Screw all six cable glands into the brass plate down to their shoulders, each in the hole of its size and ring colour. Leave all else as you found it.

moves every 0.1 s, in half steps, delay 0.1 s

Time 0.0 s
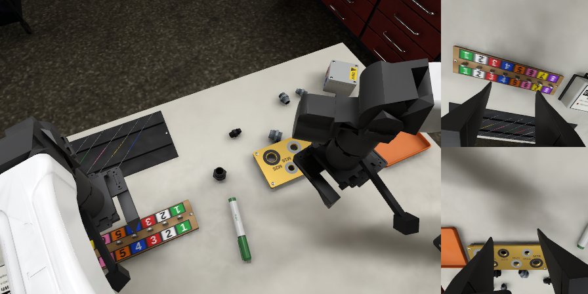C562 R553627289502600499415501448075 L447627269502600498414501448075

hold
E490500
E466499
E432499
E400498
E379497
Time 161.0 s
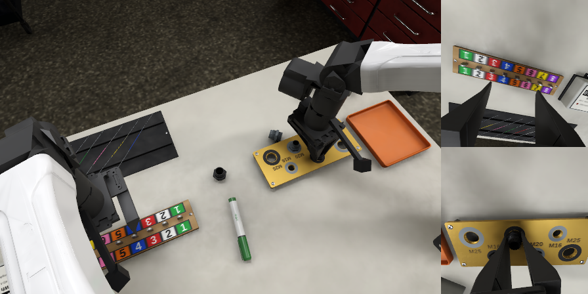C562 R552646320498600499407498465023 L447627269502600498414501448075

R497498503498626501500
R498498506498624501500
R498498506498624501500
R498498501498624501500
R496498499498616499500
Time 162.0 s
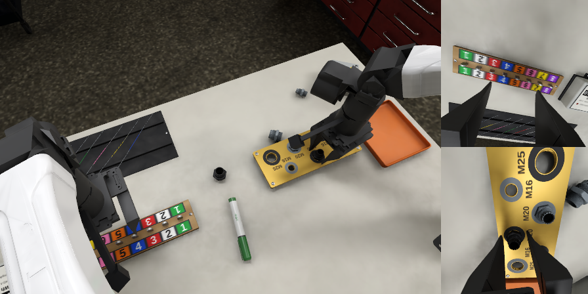C562 R552646320498600499448500585040 L447627269502600498414501448075

R501498502502494501500
R501498504502456501500
R501498504502412501500
R497498503502384501500
R496502499502376501500
R498506499502376501500
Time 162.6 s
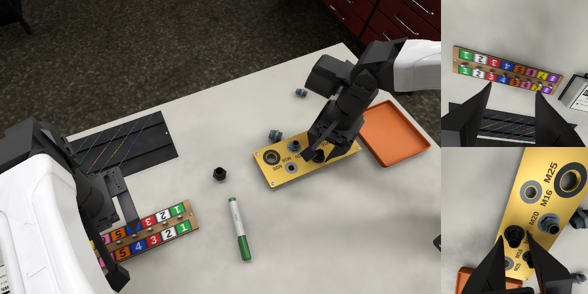C562 R552646320497600499409498541040 L447627269502600498414501448075

R499506498502378499500
R499504498502376499500
R498504499502374499500
R500504500502376501500
R500504500502376501500
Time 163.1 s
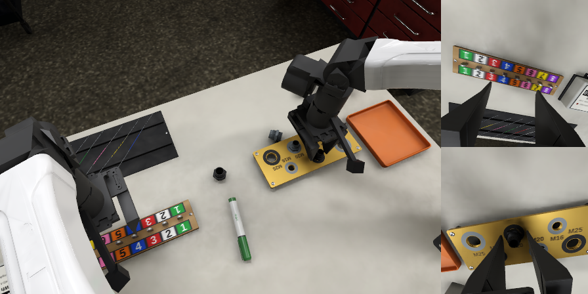C562 R552646320498600499419498441040 L447627269502600498414501448075

R499500502504378501500
R498498501506376502500
R498498499506378502500
R501496498504378501500
R502494501504378501500
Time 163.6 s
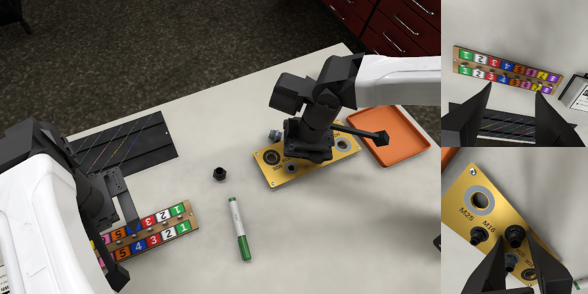C562 R552647320498600499510500401040 L447627269502600498414501448075

R499492502506376502500
R498492499505376503500
R496494499503376503500
R499494502504378501500
R501494504504388501500
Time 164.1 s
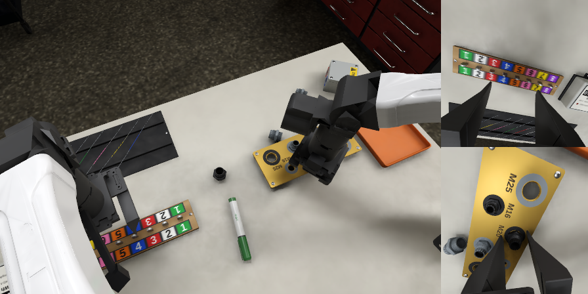C562 R552646320498600499592501460040 L447627269502600498414501448075

R502494501503426503500
R501496502501468502500
R501496502
hold
R501496502501502502460
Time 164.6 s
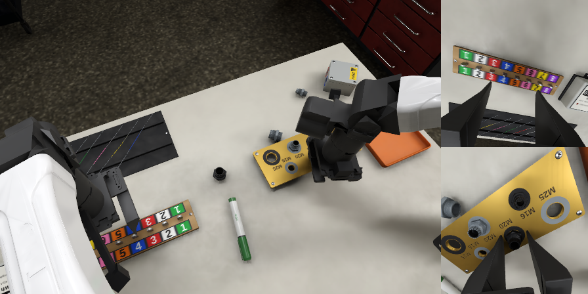C562 R552646320498600500600502502040 L447627269502600498414501448075

R500498500
R499498498500500500500
hold
R500498500500508500500
R499502498498548499500
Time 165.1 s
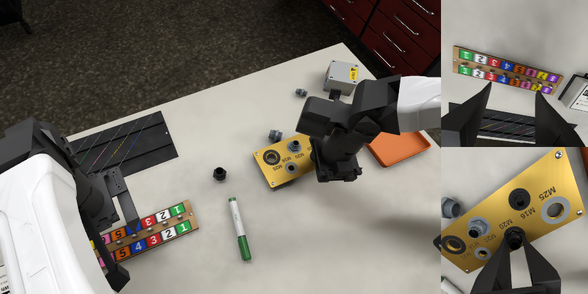C562 R552646320498600500600502501023 L447627269502600498414501448075

R499506498496590499500
R500506500497616497500
R501506502497626497500
R500506500496624499500
R498506499496624499500
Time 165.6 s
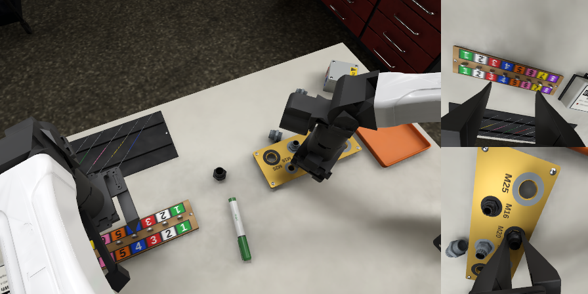C562 R553647320498600499570501428023 L447627269502600498415501448075

R498506499496624499500
R496504501496624499500
R496504501496622499500
R496504501496626499500
R495500503498626501500
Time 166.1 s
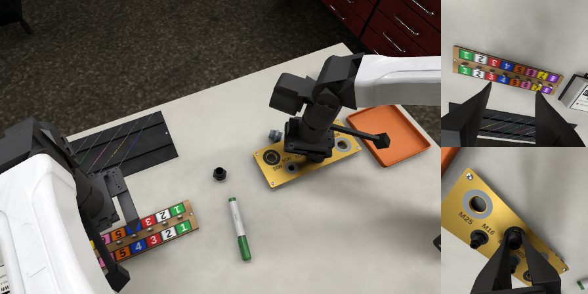C562 R553647320498600499464498407023 L447627269502600498414501448075

R495498503498626501500
R497498503498626501500
R497496503499624504500
R497498503499624504500
R497498503498622501500
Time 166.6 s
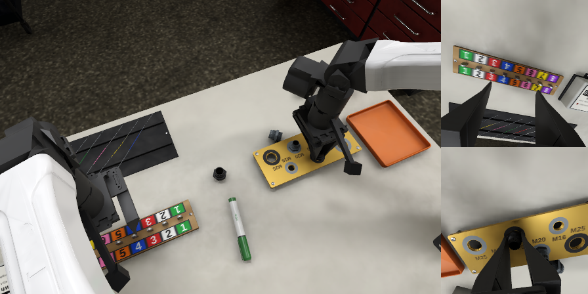C562 R552647320497600499401497485023 L447627269502600498414501448075

R498498506498626501500
R498498506498624501500
R498498501498624501500
R496498499498614499500
R499498502500576500500
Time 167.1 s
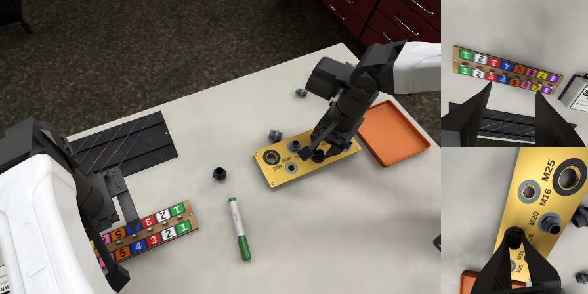C562 R552646319498600499436499577023 L447627269502600498414501448075

R501498504500534500517
R501496504
hold
R501496502502502501500
R501496502502494501500
R501496502502456501500
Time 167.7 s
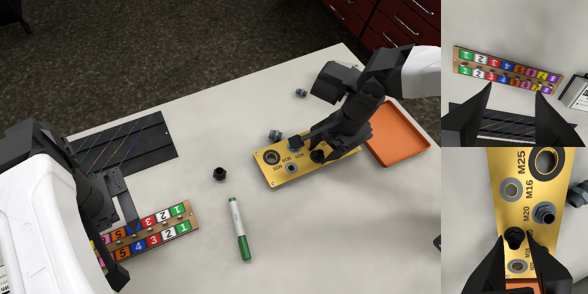C562 R552647320498600499447500585040 L447627269502600498414501448075

R499496504502412501500
R497498503502384501500
R496502499502378501500
R501506498502376501500
R500506500502376501500
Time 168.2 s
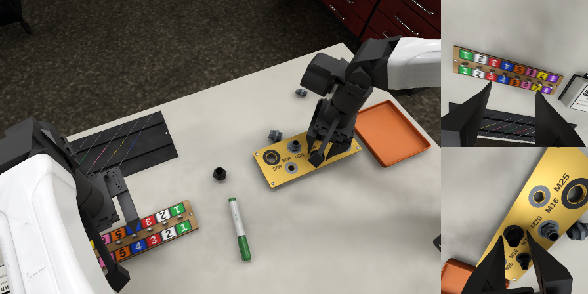C562 R552646320497600499405498531040 L447627269502600498414501448075

R498504499502378499500
R498504499502376499500
R498504499502378499500
R500504500502376499500
R498500501504376501500
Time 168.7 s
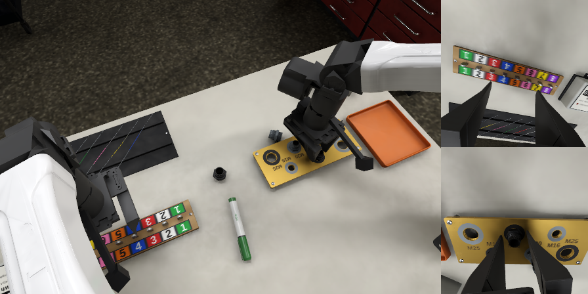C562 R552646320498600499433498426040 L447627269502600498414501448075

R499498502506376502500
R499498502506378502500
R502496499504376501500
R500492500504378501500
R498492499503378503500
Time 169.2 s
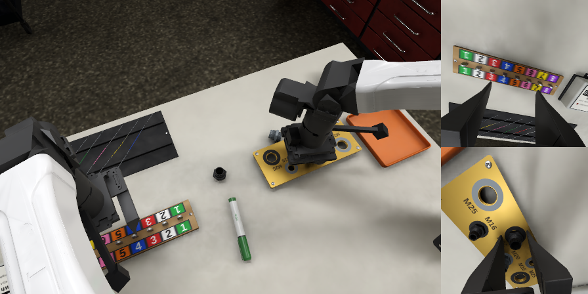C562 R552647320498600499531500405040 L447627269502600498414501448075

R496492499503376503500
R499494498503378503500
R500494500503378503500
R501496502504386501500
R499494502503424503500
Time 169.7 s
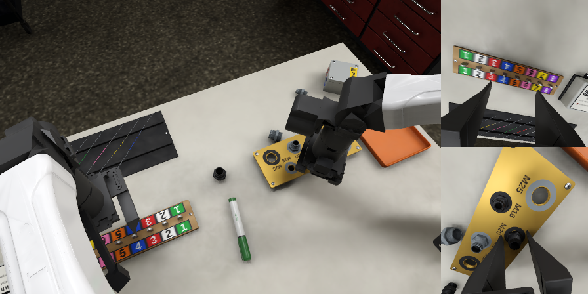C562 R552646320498600499598501478040 L447627269502600498414501448075

R501496502503468503500
hold
R501496502
R501494504499500502460
R499496502
